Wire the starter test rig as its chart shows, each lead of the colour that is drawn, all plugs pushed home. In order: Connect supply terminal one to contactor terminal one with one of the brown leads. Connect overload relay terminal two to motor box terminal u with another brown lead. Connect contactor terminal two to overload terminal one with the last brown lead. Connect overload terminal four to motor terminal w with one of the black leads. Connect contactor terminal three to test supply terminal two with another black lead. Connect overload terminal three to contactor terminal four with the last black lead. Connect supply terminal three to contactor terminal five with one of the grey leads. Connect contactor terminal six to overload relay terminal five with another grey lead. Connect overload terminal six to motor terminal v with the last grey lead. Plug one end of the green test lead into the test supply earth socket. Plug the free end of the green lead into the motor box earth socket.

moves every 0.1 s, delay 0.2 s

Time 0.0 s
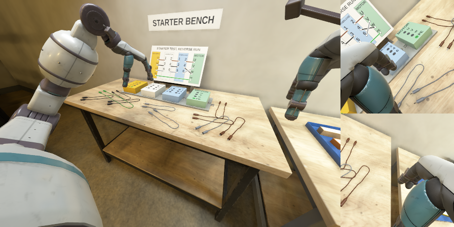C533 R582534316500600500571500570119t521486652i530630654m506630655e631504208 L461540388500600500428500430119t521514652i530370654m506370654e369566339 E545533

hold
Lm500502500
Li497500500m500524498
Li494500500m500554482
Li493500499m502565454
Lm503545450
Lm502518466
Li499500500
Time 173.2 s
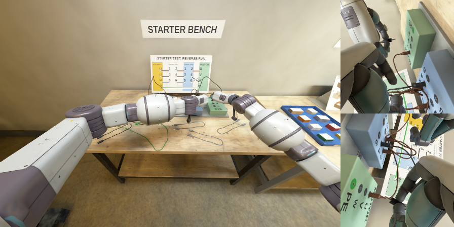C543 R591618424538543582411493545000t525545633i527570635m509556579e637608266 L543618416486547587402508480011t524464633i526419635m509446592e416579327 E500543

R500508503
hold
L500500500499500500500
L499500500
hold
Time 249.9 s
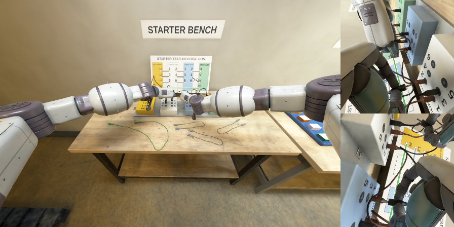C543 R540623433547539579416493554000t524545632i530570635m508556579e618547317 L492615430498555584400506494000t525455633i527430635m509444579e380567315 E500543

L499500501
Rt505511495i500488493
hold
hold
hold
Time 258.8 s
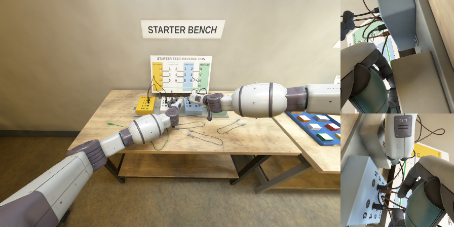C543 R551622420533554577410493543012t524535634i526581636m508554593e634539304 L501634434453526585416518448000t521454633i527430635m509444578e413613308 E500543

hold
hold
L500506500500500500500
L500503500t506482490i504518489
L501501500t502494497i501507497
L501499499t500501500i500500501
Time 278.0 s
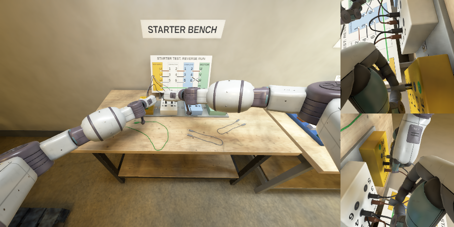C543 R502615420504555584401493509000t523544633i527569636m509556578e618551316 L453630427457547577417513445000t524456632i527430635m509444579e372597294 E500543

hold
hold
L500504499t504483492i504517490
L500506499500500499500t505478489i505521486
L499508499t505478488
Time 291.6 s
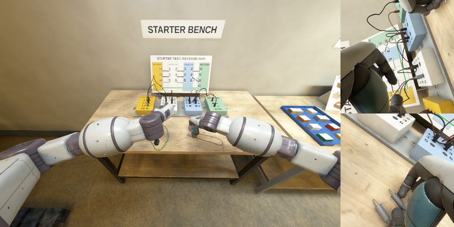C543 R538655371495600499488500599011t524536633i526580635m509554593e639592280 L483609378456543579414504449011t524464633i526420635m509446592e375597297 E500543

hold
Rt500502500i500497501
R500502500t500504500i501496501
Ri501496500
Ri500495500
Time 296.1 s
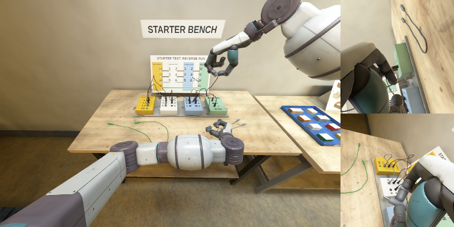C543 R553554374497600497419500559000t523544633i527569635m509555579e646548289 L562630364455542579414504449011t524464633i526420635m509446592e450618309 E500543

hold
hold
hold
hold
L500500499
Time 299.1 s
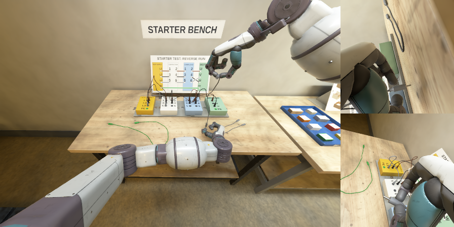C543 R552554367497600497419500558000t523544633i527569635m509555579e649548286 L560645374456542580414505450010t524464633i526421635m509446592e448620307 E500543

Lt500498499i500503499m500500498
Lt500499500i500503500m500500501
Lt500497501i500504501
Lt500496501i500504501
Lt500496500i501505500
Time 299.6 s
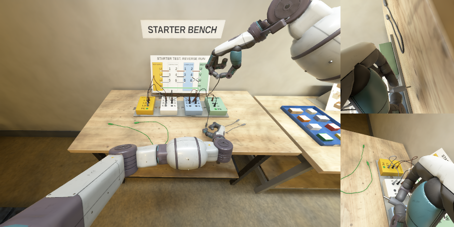C543 R552554367497600497419500558000t523544633i527569635m509555579e649548286 L560646374456542580414505450005t524460633i527425635m509446591e448620307 E500543

Lt500496500i501505500
Lt500496500i501505500
Lt500496500i500504500
Lt500496500i500503500
Lt500496500
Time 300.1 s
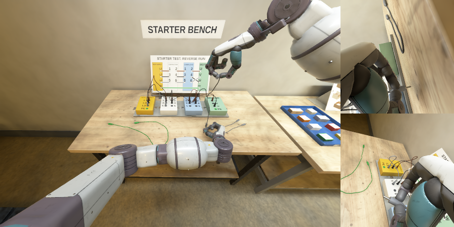C543 R552554367497600497419500558000t523544633i527569635m509555579e649548286 L560646374456542580414505450000t524454634i528433636m509446593e448620307 E500543

Lt500499499i500501499
Lt500498498i500503498m500500498
Lm500501496
hold
L500499500i500502499m500500496
Lm500500497
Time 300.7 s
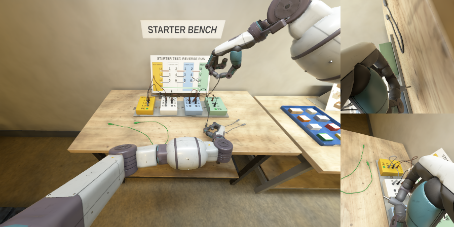C543 R552554367497600497419500558000t523544633i527569635m509555579e649548286 L560646374456542580414505450000t524452633i528435635m509446591e448620307 E500543

Lm500499497
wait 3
Lt500499500i500501500
Lt500505500i499494500m500500502
Lt500511501i498487500m500501505
Lt500512500i498485500
Lt500508500i499491500m499500505
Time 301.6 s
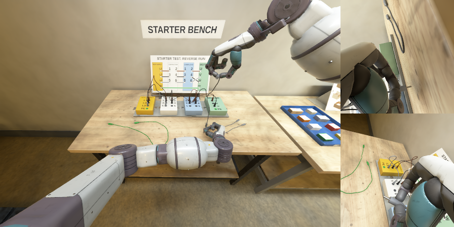C543 R552554367497600497419500558000t523544633i527569635m509555579e649548286 L560645374456542580414505450000t524453633i528434635m509445586e448620307 E500543

Lt500503500
hold
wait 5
L500500499
L501500498
L502500495
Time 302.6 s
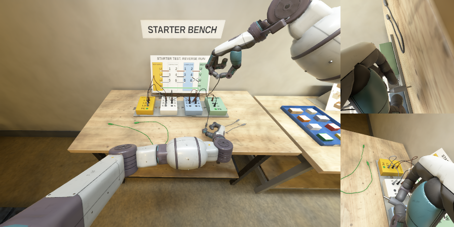C543 R552554367497600497419500558000t523544633i527569635m509555579e649548286 L560645374456542580414505450011t524464633i526420635m508446593e448620307 E500543

L504500491
L504500488
L505500488
L503500491
L502500495
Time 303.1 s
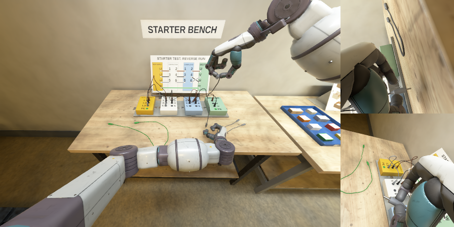C543 R552554367497600497419500558000t523544633i527569635m509555579e649548286 L561645371456542579414505450011t524464633i526420635m508446593e449621306 E500543

hold
hold
hold
L505499503499499500500e506497503
L508499507e510496504
L503500517e504494505
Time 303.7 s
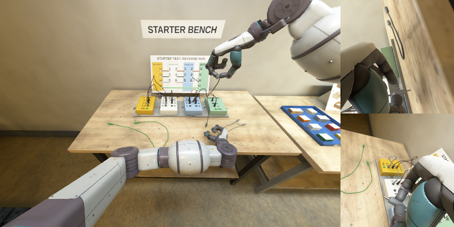C543 R552554367497600497419500558000t523544633i527569635m509555579e649548285 L562645368456542580414505450011t524464633i526420635m508446593e450622305 E500543

L492503524t500497500i500502500e493494506
L487502527t500499500e488494506
L488502522t500496499i500502499m500500499e490495505
L494500513t500499500i500501500m501500500
Lt500501500
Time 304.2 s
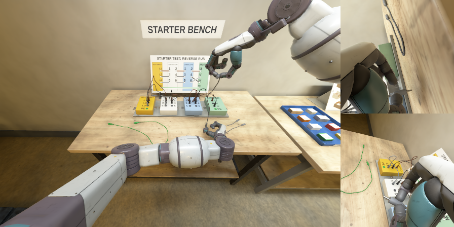C543 R552554366497600497419500559000t523544633i527569635m509555579e649548285 L561646377455542579414504449008t524462633i526421635m508446593e450619308 E500543

Lt501498499i501504499m500500498
Lt501500500i500501500m499500500
Lt500497500i500503500
Lt499496501i500504501m500500501
hold
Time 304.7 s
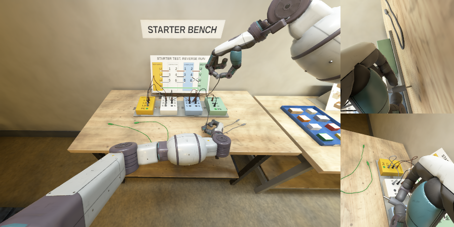C543 R552554366497600497419500558000t523544633i527569635m509555579e649548286 L560646380455543579414504449005t524461633i527424634m509446592e449619309 E500543

Lt500497500i501505500
Lt500497500i500505500
Lt500496500i500505500
Lt500496500i500505500
Lt500496500
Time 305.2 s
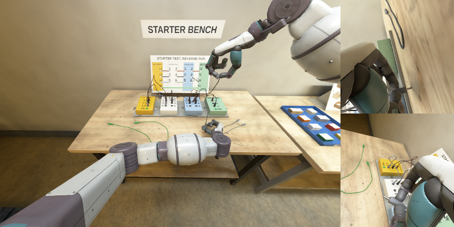C543 R552554366497600497419500558000t523544633i527569635m509555579e649548286 L560646380455543579414504449000t524456633i527430635m508446592e449619309 E500543

Lt500496500i500502500
Lt500499499i500502499
Lt501496497i501506497m500500498
Lt502492495i502509495m500501496
Lt502491495i502509495
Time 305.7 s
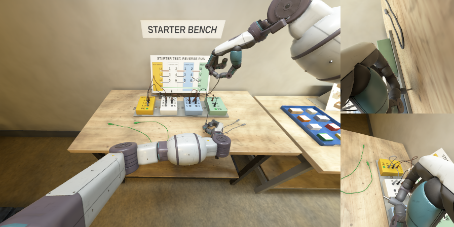C543 R552554366497600497419500558000t523544633i527569635m509555579e649548286 L560646380455543579414504449000t524451634i528434636m508446592e449619309 E500543

L500499500m500500496
Lm500500496
Lm500500496
Lm500500496
Lt500495498i500505497m500500496
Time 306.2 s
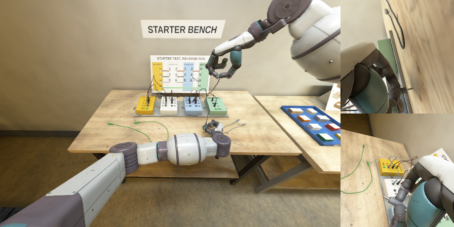C543 R552554366497600497419500558000t523544633i527569635m509555579e649548285 L560646380455543579414504449000t524451633i529436635m509446587e449618309 E500543

Lt500499500i500501500m500500496
Lt500500499i500500499m500499498
Lt500500499m500498501
Lt500501499i500499499m500499502
Lt500506500i499493500m500500506
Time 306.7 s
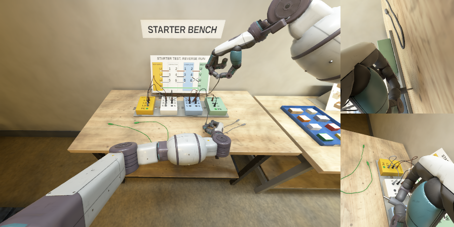C543 R552554366497600497419500558000t523544633i527569635m509555579e649548286 L560646380455543579414504449000t524452633i528435635m509446580e449618309 E500543

Lt500511501i498487501m500501509
Lt500511501i498486501m500501509
Lm500500506
hold
Li500500499
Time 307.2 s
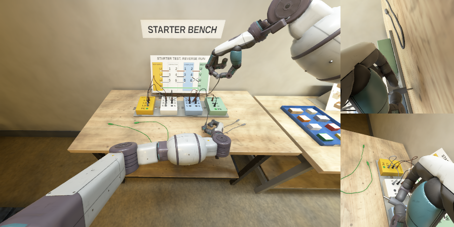C543 R552554366497600497419500558000t523544633i527569635m509555579e649548286 L560646380455543579414504449007t524462633i526422636m509446590e449618309 E500543

Li500501500
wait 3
L500500499
hold
L500500498
L501500496
L503500491
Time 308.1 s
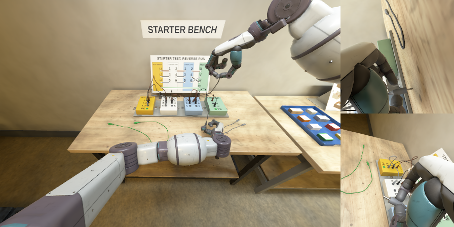C543 R552554366497600497419500558000t523544633i527569635m509555579e649548285 L560646380455543579414504449011t524465633i526420636m509446593e449619309 E500543

L505500488
L505500487
L504500490
hold
hold
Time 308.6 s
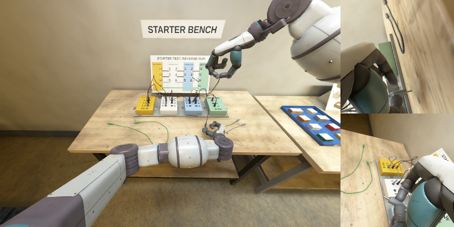C543 R552554366497600497419500558000t523544633i527569635m509555579e649548286 L561646375456543579414504449011t524465633i526420636m509446593e450620307 E500543

hold
L496501508
L492501516t500498500i500502500
L491501520t500495500i500504500e491494506
L493501516t500498499i500503499m500500499e493494506
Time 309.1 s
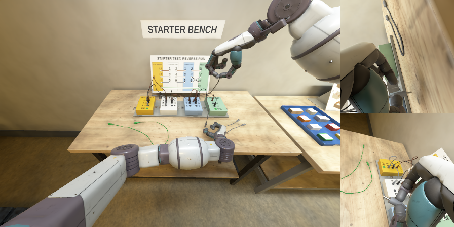C543 R552554366497600497419500558000t523544633i527569635m509555579e649548285 L562646374456543579414504449011t524465633i526420636m509446593e450620307 E500543

L496501509t500501500i500501500m500499500
Lt500498500i500501500
L500500500t501499499i501503499m500500499
Lt501500500i500502500m500501500
Lt500497500i500504500
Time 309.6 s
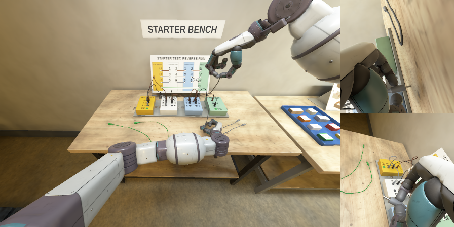C543 R552554366497600497419500558000t523544633i527569635m509555579e649548285 L559646381455543579414504449008t524462633i526423636m509445593e448618309 E500543

Lt499496501i500504501m500500501
Lt500496500i501505500
Lt500496500i501505500
Lt500496500i500505500
Lt500501500i500501500
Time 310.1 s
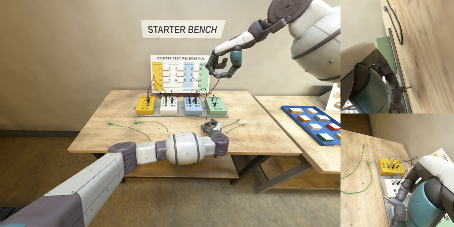C543 R552554366497600497419500558000t523544633i527569635m509555579e649548285 L558646381455543579414504449001t524458633i527428636m509446593e448618309 E500543

Lt501498498i501504497m500500498
Lt501494496i501507495m500501496
Lt501490495i502509494
Lm500500496
Lt501489496i502510495m500500496
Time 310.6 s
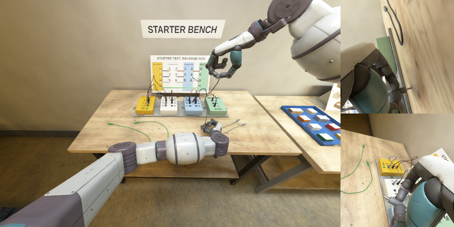C543 R552554366497600497419500558000t523544633i527569635m509555579e649548285 L558646381455543579414504449000t524458633i527431636m509446591e448618309 E500543

Lm500500496
Lm500500496
hold
Lt501490495m500500496
hold
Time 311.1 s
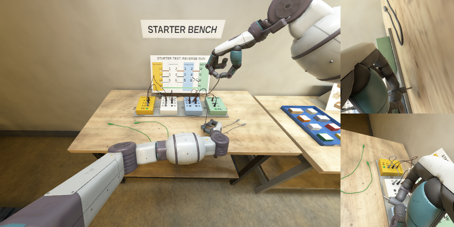C543 R552554366497600497419500558000t523544633i527569635m509555579e649548286 L558646381455543579414504449000t524457634i527431636m509446585e448618309 E500543

Lm500499497
hold
hold
L500500500501500499500t501495497i501505497
L500500500501501499500t499500500i500501500m500501501
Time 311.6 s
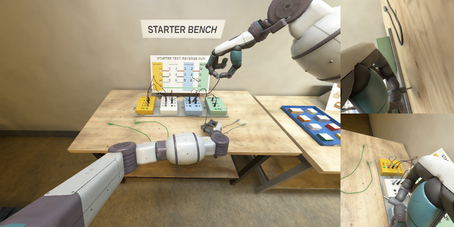C543 R552554366497600497419500558000t523544633i527569635m509555579e649548286 L558646381455543579414504449000t524457634i527431636m509445580e448618309 E500543

Lt500501500i500499500
hold
L499500502t500502500i500498500
L498500503t500503500i499495500m500500503
L498500503t500505500i499493499m500500507
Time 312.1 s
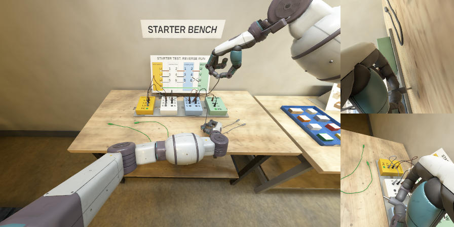C543 R552554366497600497419500558000t523544633i527569635m509555579e649548285 L559646381457542579414505450000t524458634i527430636m509446581e447618309 E500543

L499500503t500503500i499495499m500500508
Lt500500499m500499507
Lt500493500i500505500m500499506
hold
Li501505500
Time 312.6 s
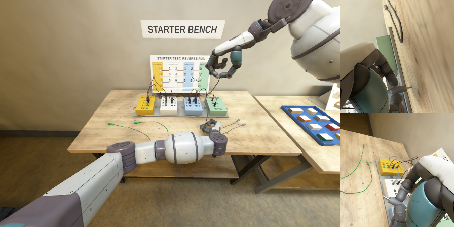C543 R552554366497600497419500558000t523544633i527569635m509555579e649548285 L558646383456542579414505450006t524462633i526423635m509446589e447618309 E500543

Lt500501499i500501499
Lt501498498i501504498m500500498
Lt501494496i501507496m500501496
Lt501491496i501508496
Lm500500496
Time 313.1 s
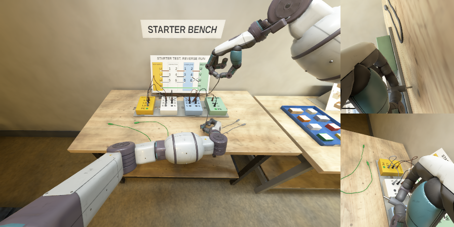C543 R552554366497600497419500558000t523544633i527569635m509555579e649548285 L558646383457542579414505450000t524457633i527428635m509446592e447618309 E500543

Lt501491497i501508496m500500496
Lm500500496
Li502509496m500500496
Lm500500496
hold
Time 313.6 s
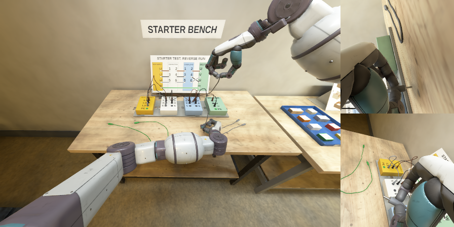C543 R552554366497600497419500558000t523544633i527569635m509555579e649548285 L558646383457542580414505450000t524455632i527429635m509446585e447618309 E500543

Lm500500497
hold
Lm500499498
hold
hold
R503507512505498498500t504511495i502490495m500501499 L498493500t502490495i501511494m500499499
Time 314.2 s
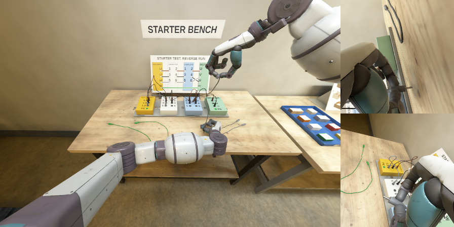C543 R552554366497600497419500558000t523544633i527569635m509555579e649548285 L558646383457542580414505450000t524455633i528429635m509445580e447618309 E500543

R507514524510495497500t504512495i502489495 L496487502t502489495
R510521533514493496500e500508499 L490483507t502488495
R511523537516493496500e500509498 L483483511
R510524538517493495500i502489494e500511498 L475481516501499500500i502512494
R509525537517493495500 L470480518
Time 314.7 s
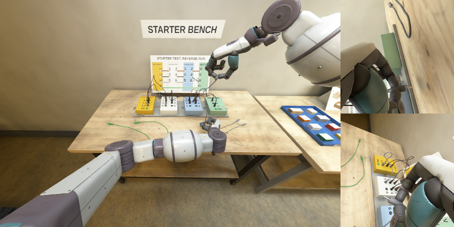C543 R554558375501600508416497554000t523544633i527569635m509556578e649550286 L556642384457542580414505450000t524455633i527429635m509444579e445617310 E500543

R506528532516493495500 L467482520e471487508
R503529529515494495500 L466482522e469485508
R499529524515494496500 L465483523e469485506
R497530520514494496500 L463485523501499501500e469487503
R495531517513495496500 L463486522e470487502
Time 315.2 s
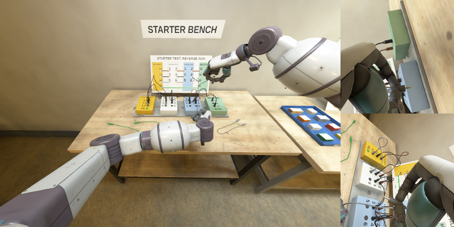C543 R559573395507593537409491540000t523544633i527569635m509556578e648557285 L540631394456542580414506450000t524455633i527429635m509444579e432611314 E500543

R493532515513495496500 L463485523e470487501
R492532515513495497500 L464485523e470487500
R493532515513495497500 L463486523501500500500e471487500
R494532515512495497500 L464486523e471486500
R493533514512494496500 L464487523e473486499
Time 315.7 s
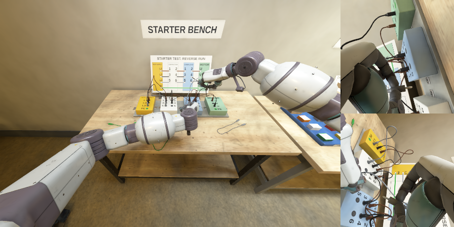C543 R556588405508582557405490529000t523544633i527569635m509556578e647565284 L521624406455541580414506449000t524455633i527429635m509444579e416604315 E500543

R493532514513494496500 L467489523501499500500e477487499
R493532515513495496500 L471492524
R493534515512495497500t502513494 L478499524
R493533515512495497500 L484504524
R494531514512495497500 L491510523
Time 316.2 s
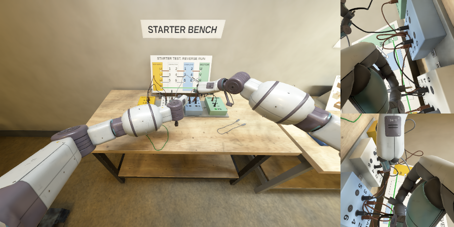C543 R552603413507567574402491518000t523544633i527569635m509556578e645574283 L505618418455539580415507448000t524455633i527429635m509444579e404598315 E500543

R495528513510496497500 L496511520
R497516508507497498500 L499508512
R499506503
R500499500501500500500 L500500500
hold
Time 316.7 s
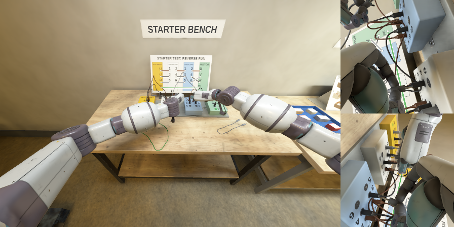C543 R550615419505554584401494509000t522544633i527569635m509556578e641582283 L501622427455539580415507448000t524455633i527429635m509444579e404597315 E500543

hold
hold
hold
L499505499501499498500
L499510497501499495500
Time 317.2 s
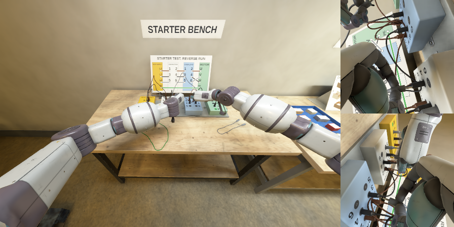C543 R550615419505554584401494510000t522545633i527569635m509556578e641582284 L501622427455539580415507448000t524455633i527429635m509444579e404597315 E500543

L499515496501498494500
L498512498501498495500e500509494
L499511499500499497500
L500508500
L500509499
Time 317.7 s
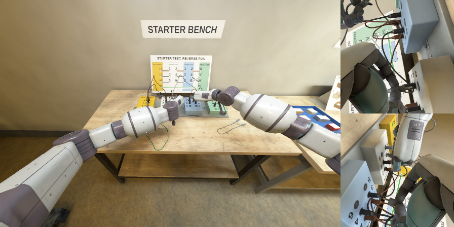C543 R550615419505554584401494510000t522545633i527569635m509556578e641582284 L501628426456542579417514446000t524455633i527429635m509444579e404602312 E500543

L500510498
hold
hold
hold
hold
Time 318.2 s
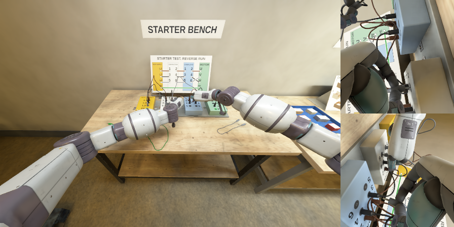C543 R550615419505554584401494510000t522545633i527569635m509556578e641582284 L501631425456542579417514446000t524455633i527429635m509444579e405604311 E500543

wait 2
L500504500t504486493i503514492
L500506499501499499500t505479488i505521487m500500501
L500509499t505478487i505522486
L500510499t505477487
L500510500500500499500m500500499
